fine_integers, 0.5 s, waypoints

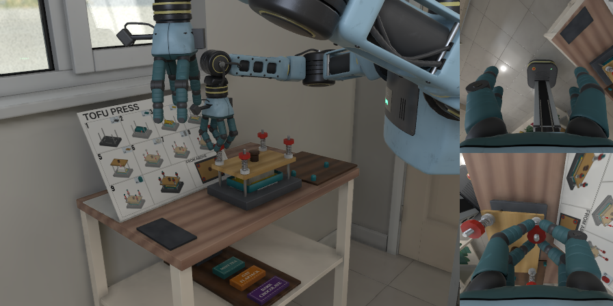R 491 -338 150, 0 0 -100, 80 -60 0, 5, tips 19 -9 131, 19 12 130, -19 9 131, -19 -10 131. L 495 87 347, 0 0 -100, 0 -100 0, 112, tips 19 66 131, 19 -66 131, -19 -66 131, -19 66 131. Base. Camera 335 778 489, 11 -95 -31, -99 -10 -3
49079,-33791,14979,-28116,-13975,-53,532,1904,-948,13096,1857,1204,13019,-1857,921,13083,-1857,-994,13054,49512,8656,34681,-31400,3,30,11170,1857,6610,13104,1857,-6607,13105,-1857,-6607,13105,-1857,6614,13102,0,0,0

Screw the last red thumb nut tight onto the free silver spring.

49064,-33782,14891,-31152,3899,-29,0,1885,-608,12984,1857,651,12793,-1857,453,12884,-1857,-682,12947,49519,8656,34680,-31390,3,23,11170,1857,6610,13105,1857,-6607,13105,-1857,-6607,13105,-1857,6614,13102,3,3,-2
